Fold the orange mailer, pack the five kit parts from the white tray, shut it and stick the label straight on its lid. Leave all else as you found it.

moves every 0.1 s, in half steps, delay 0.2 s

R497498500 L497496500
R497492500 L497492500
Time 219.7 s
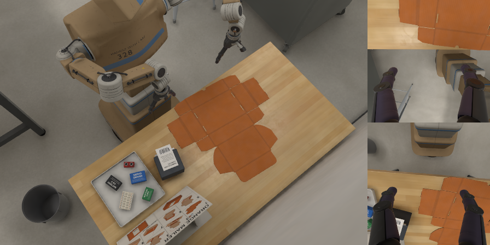C570 R484865412500600500577500564126t500426646i500574647e438777390 L566848473500600500423500436126t500575646i500426647e558766526

R496480502e504506493 L497480500e513504498
R496464502e505502488 L496462502e520500496
R497452500e505488491 L496452502e512482495
R497444500e503480497 L496444502e502464494
R496448502e503476500 L497446500e498458493
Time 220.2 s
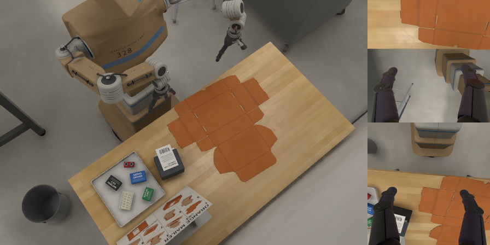C570 R484857412500600500577500564126t500426646i500574647e439775388 L566840473500600500423500436126t500575646i500426647e560764526

R496458502e504472501 L496454499e500460494
R497460500e503466503 L496458499e500460494
R497458500e503462503 L497458500e500460494
R496464502e502464501 L496464502e501464496
R496476502e503472500 L496476502e504472495
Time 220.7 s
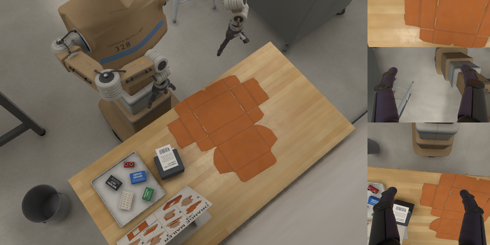C570 R484845412500600500577500564126t500426646i500574647e439767388 L566828473500600500423500436126t500575646i500426647e560753525

hold
hold
hold
hold
hold
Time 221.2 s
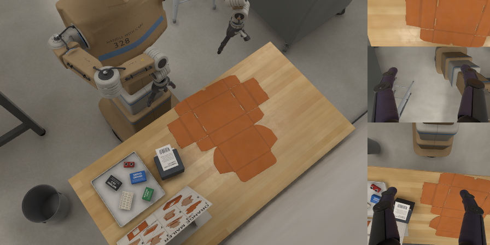C570 R484843412500600500577500564126t500426646i500574647e439763388 L566826473500600500423500436126t500575646i500426647e560749526

B500502500
B501510499
B502521498
B503531498
B504541497
R502496504 L502498504 B505550496
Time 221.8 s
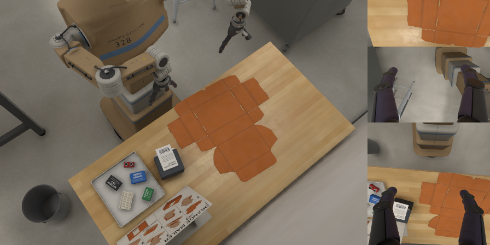C570 R488843415500600500577500564126t500426646i500574647e446763393 L570826476500600500423500436126t500575646i500426647e567749530

B505557496
B506562496
B506564495
B506563495
B506561495
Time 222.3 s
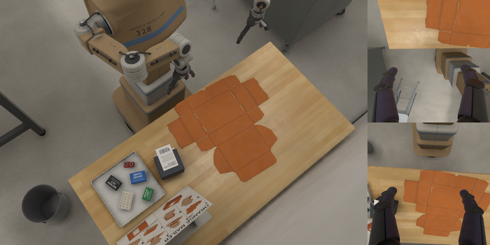C570 R513843432500600500578500563126t500426646i500574647e470763410 L596826491500600500422500438126t500575646i500426647e594749545

B505557496
B505550496
B504542497
B503532498
B502522498
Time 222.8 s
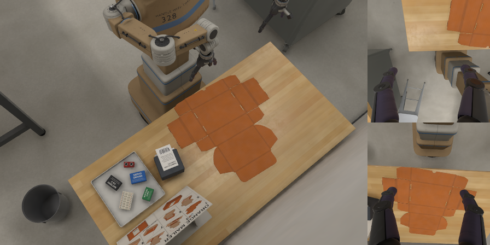C570 R539843449499600500579500561126t500426646i500574647e492763425 L623826507499600500421500439126t500575646i500426647e619749558

B501510499
hold
hold
hold
hold
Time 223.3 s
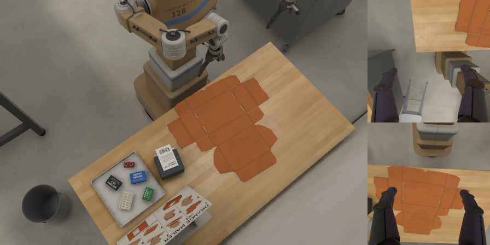C570 R543843451500600500579500561126t500426646i500574647e497763428 L627826509500600500421500439126t500575646i500426647e624749561

hold
hold
hold
R494506476503474484500t500504500i500496500e464496469 L491520455489484491500t500496500i500505500e500504476
R494514455506446468500t500512500i500488500e427510435 L486544412477466483500t500488500i500512500e502514454
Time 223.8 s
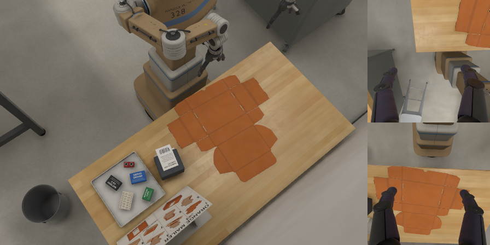C570 R543843451500600500579500561126t500426646i500574647e497763429 L628826509500600500421500439126t500575646i500426647e624749561

R490518441503438463500 L476550393471458485500t500488500i500512500
R488518434495440459500t500510500i500489500 L472548392464456490500t500490500i500511500
R483518428484442457500t500507500i500496500 L469550395457452498500t500493500i500504500
R479518424474448459500t500506500i500496500 L465548399456450505500t500495500i500504500
R471520414463452463500i500496500 L460544400454448511500t500498500i500501500
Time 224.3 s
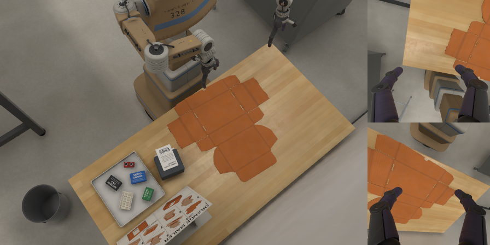C570 R542848435531595506534484593103t500440646i500560647e473769411 L623840482514596477448487415103t500560646i500441647e625756548

R464520403453454465500t500499500 L457542400452446516500t500497501i500516501
R454522400446460474500t500500499 L458540408454444523500t500501500i500503500
R445522398436468485500t500500501i500496500e408528497 L458534417455444527500t500494501i500511501e496558462
R439520400434476496500t500510501i500483501 L460530426455444530500t500479499i500527497e493558462
R432518407434482506500t500503500i500495500 L464528435459446533500t500500499i500496499
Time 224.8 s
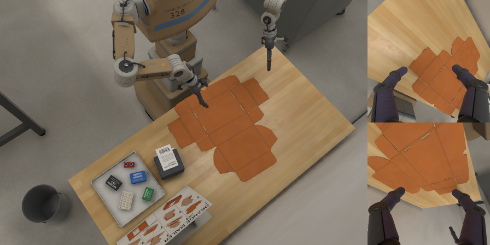C570 R534854411554583487496518598097t500443646i500556647e444778406 L614851457517586451494452413091t500557647i500449648e625770535

R425516412433486519500t500499499i500503499 L467526440462446536500
R426512421438488526500i500509499 L472524447466448534500t500512499
R455506454463494518500 L484514470477468520500
R482502484 L492504491
hold
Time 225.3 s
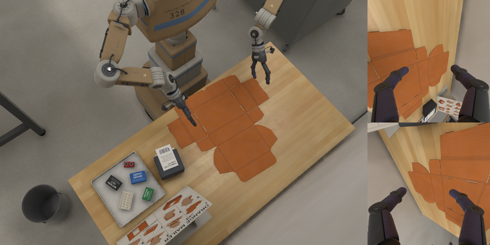C570 R516858387550572451476565572093t500444646i500554647e431783407 L605858440522572435548434442092t500556646i500447647e621785527

hold
hold
hold
R502496504 L499494504
R503494505
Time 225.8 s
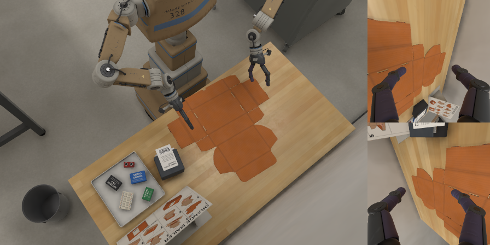C570 R515858386549571449475567570095t500444646i500555647e431783407 L605858440523571433549433445094t500556646i500445647e621785528

hold
hold
hold
R515528468e520510496 L525528474502500501500
R529558433502500501500 L550558445503500503500
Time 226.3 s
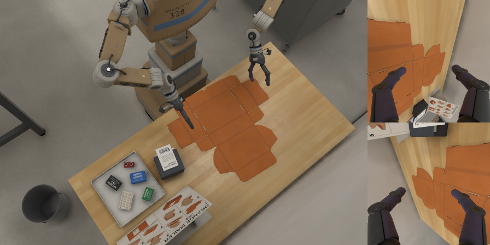C570 R516858386549571449475567570095t500444646i500555647e432783407 L605858440523571433549433445094t500556646i500445647e621785528

R534570418503498503500 L559572435503502503500
R532572420503498503500 L560572436503502503500
R530566425503498503500 L556566440503502503500
R528560434 L550560445
R519550456 L533550465500500500500
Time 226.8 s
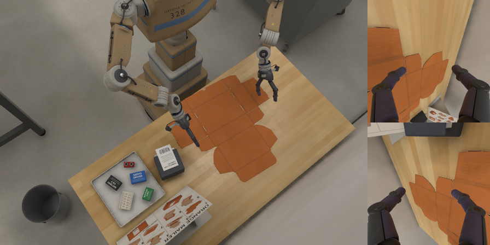C570 R524877366547574452473564572095t500444646i500555647e445791406 L620876423520575436551437442094t500556646i500445647e612796517

R507538482500500500500 L513538488
R503532497 L503532497
R504530498 L501532498
R503520500 L500520500
R499506502 L499506504
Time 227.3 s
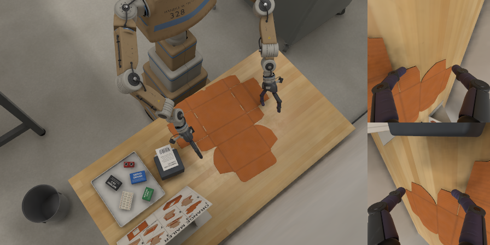C570 R528889359547575453472563573095t500444646i500555647e453800408 L625889417520575437551437441094t500556646i500445647e599807509

hold
hold
hold
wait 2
L498494509
hold
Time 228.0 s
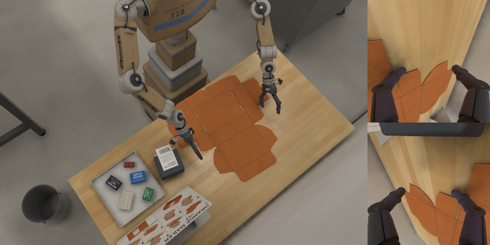C570 R527890359547575453472563573095t500444646i500555647e453801409 L625890417520575437551437442094t500556646i500445647e598808509

Ri500501500
hold
L498494506
R500498503
R500500503 L499498507
hold
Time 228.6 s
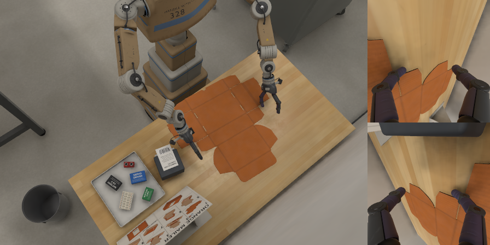C570 R527890359547575453472563573095t500444646i500555647e454801409 L625889417520575437551437442094t500556646i500445647e599808510

R500500503 L499498504
hold
hold
hold
Ri500503500 L498498506
